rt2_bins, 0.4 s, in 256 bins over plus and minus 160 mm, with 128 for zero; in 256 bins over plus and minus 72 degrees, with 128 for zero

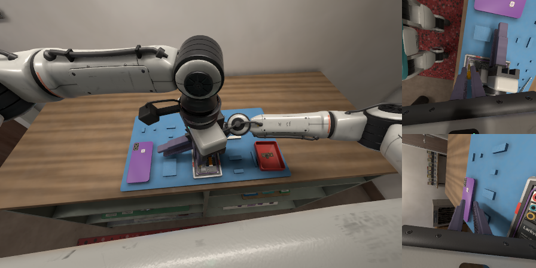R 408 79 54, 5 90 -44, -2 -44 -90, 20. L 329 -32 132, 1 0 -100, 96 27 1, 10. Base. Head -8 54. Camera 142 -10 503, 58 -8 -81, -13 -99 0

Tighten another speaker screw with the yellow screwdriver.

0 128 128 128 128 128 128 215 128 128 132 128 129 161 255 128 128 128 128 128
